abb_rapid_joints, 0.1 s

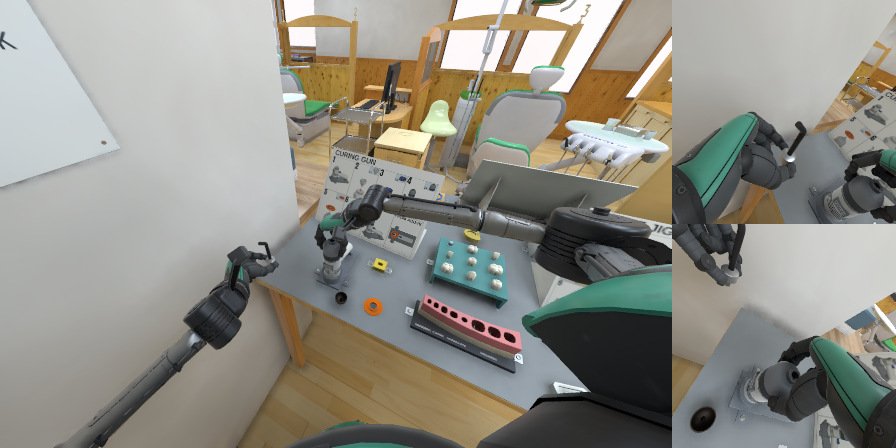R joints 59 56 -73 103 62 -49 15, 504 -172 137, -1 -1 -100, 84 55 -1, 43, tips 16 17 124, 24 76 125, 6 75 125, -10 41 57, -22 41 52. L joints 22 34 -54 119 -11 -58 122, 479 1 179, 44 -70 -57, -85 -53 -1, 9, tips 15 -30 124, 15 -65 125, 7 -45 65, -10 -42 58, -22 -41 53. Torso joints 394. Base. Head -20 40. Camera 86 -29 611, 71 -26 -65, -34 -94 0
T_ROB_R: MoveAbsJ [58.7,56.3,-72.8,102.6,62.0,-48.7,15.1], vmax, fine, tool0;
T_ROB_R: g_MoveTo 43.4;
T_ROB_R: Set_thumb [15.6,17.0,124.4];
T_ROB_R: Set_index [24.3,75.6,125.1];
T_ROB_R: Set_middle [6.1,75.1,125.2];
T_ROB_R: Set_ring [-9.9,41.0,56.9];
T_ROB_R: Set_little [-21.8,41.2,51.5];
T_ROB_L: MoveAbsJ [22.0,33.8,-53.5,118.5,-10.8,-57.7,122.3], vmax, fine, tool0;
T_ROB_L: g_MoveTo 9.4;
T_ROB_L: Set_thumb [14.7,-30.4,124.3];
T_ROB_L: Set_index [15.0,-65.0,125.1];
T_ROB_L: Set_middle [6.6,-44.7,64.6];
T_ROB_L: Set_ring [-9.8,-42.0,57.8];
T_ROB_L: Set_little [-21.5,-40.8,52.5];
Set_torso [393.5];
Set_base [0.0,0.0,0.0];
Set_head [-20.0,40.0];

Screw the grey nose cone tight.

T_ROB_R: MoveAbsJ [56.0,54.0,-71.3,107.9,40.7,-60.5,49.8], vmax, fine, tool0;
T_ROB_R: g_MoveTo 28.7;
T_ROB_R: Set_thumb [18.8,52.6,113.3];
T_ROB_R: Set_index [21.8,56.1,120.3];
T_ROB_R: Set_middle [5.8,56.2,119.1];
T_ROB_R: Set_ring [-9.9,42.3,55.7];
T_ROB_R: Set_little [-21.5,41.1,51.5];
T_ROB_L: MoveAbsJ [21.9,33.7,-53.5,118.6,-10.9,-57.8,122.3], vmax, fine, tool0;
T_ROB_L: g_MoveTo 0.0;
T_ROB_L: Set_thumb [14.8,-36.5,122.5];
T_ROB_L: Set_index [16.0,-58.8,124.0];
T_ROB_L: Set_middle [6.5,-44.8,64.1];
T_ROB_L: Set_ring [-9.9,-42.0,57.7];
T_ROB_L: Set_little [-21.2,-40.8,52.7];
